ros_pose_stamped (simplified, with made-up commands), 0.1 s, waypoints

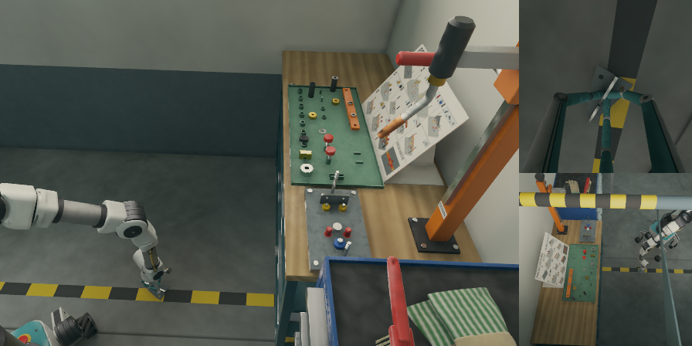R 186 -496 17, 5 2 -100, -43 90 0, 2, tips 0 -9 198, 6 5 198, -3 5 199. Base. Camera -666 -381 1583, 52 -46 -72, -65 -76 2
pose: {position: {x: 0.1862, y: -0.4963, z: 0.0173}, orientation: {x: -0.221, y: 0.975, z: 0.005, w: 0.024}}
gripper: {position: 0.0017}
thumb: {thumb_x: 0.0000, thumb_y: -0.0091, thumb_z: 0.1983}
index: {index_x: 0.0056, index_y: 0.0048, index_z: 0.1977}
middle: {middle_x: -0.0027, middle_y: 0.0046, middle_z: 0.1987}
base: {forward: 0.0000, left: 0.0000, turn_left: 0.000}

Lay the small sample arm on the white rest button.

pose: {position: {x: 0.1862, y: -0.4957, z: 0.0385}, orientation: {x: -0.221, y: 0.975, z: 0.005, w: 0.027}}
gripper: {position: 0.0110}
thumb: {thumb_x: 0.0000, thumb_y: 0.0066, thumb_z: 0.1926}
index: {index_x: -0.0103, index_y: -0.0053, index_z: 0.1905}
middle: {middle_x: 0.0144, middle_y: -0.0082, middle_z: 0.1889}
base: {forward: -0.0011, left: 0.0000, turn_left: 0.001}
